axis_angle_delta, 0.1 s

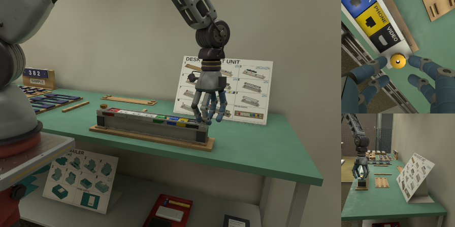R 618 -450 101, -3 -6 -100, 87 -50 0, 34, tips 19 -25 146, 18 25 146, -18 25 147, -18 -24 146. Base. Camera -63 -524 322, 91 27 -30, 30 -95 4

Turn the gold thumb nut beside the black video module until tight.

position: 0.9 -0.3 0.0; rotation: 0.00 0.00 1.00 30.5; gripper: 3.3; thumb: 0.0 0.0 0.0; index: 0.0 0.0 0.0; middle: 0.0 0.0 0.0
base: 0.0 0.0 0.0
